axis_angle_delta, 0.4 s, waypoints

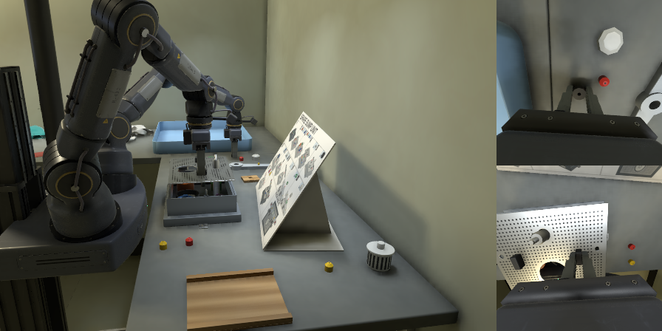R 343 -24 133, 0 0 -100, 0 -100 0, 11. L 508 530 17, 0 0 -100, 0 -100 0, 24. Base. Camera 309 -995 451, 16 94 -30, 99 -17 1

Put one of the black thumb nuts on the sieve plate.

right position: 0.0 0.1 -3.1; rotation: 0.85 -0.04 -0.52 0.1; gripper: 0.0
left position: 0.0 0.0 0.0; gripper: 0.0
base: 0.0 0.0 0.0
